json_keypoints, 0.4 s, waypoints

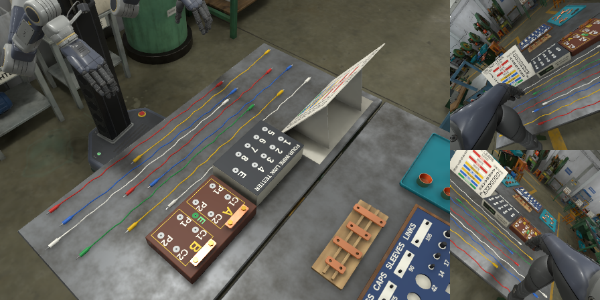R 440 -354 338, 0 0 -100, 100 0 0, 96, tips 15 -12 123, 21 106 124, 4 106 125, -13 107 122, -28 104 102. L 471 54 318, 0 0 -100, -100 0 0, 96, tips 15 12 123, 21 -106 124, 4 -106 125, -13 -107 122, -28 -104 102. Base. Camera 1205 -848 1058, -34 52 -78, 84 54 -1
{"right": {"points": [439.8, -354.3, 457.6, 381.5, -354.1, 337.7, 497.5, -354.1, 337.5], "thumb": [14.9, -12.0, 123.1], "index": [21.1, 105.6, 124.2], "middle": [3.9, 106.3, 125.3], "ring": [-12.5, 106.7, 121.6], "little": [-28.2, 104.3, 102.2]}, "left": {"points": [471.4, 53.5, 437.8, 413.1, 53.7, 317.9, 529.1, 53.7, 317.7], "thumb": [15.0, 12.0, 123.1], "index": [21.1, -105.7, 124.2], "middle": [4.0, -106.2, 125.3], "ring": [-12.5, -106.9, 121.5], "little": [-28.1, -104.4, 102.2]}, "base": [0.0, 0.0, 0.000]}

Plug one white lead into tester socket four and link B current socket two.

{"right": {"points": [439.8, -355.1, 457.2, 381.7, -354.9, 337.3, 497.7, -354.9, 337.1]}, "left": {"points": [471.4, 52.8, 437.6, 413.3, 53.0, 317.7, 529.3, 53.0, 317.6]}, "base": [78.7, -87.7, -0.079]}
